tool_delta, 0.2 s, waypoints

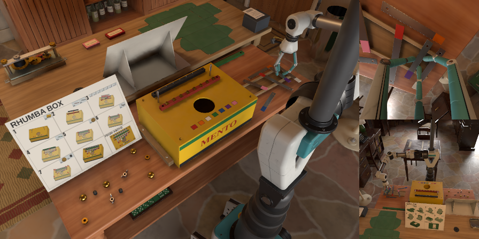R 535 971 1176, 0 100 0, 82 0 57, 25, tips 0 -18 200, 17 10 199, -16 10 199. Base. Camera 1759, 0 76 66, 100 0 0

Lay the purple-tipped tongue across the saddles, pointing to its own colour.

R500500500500500500494t500500499i496497500m504497500
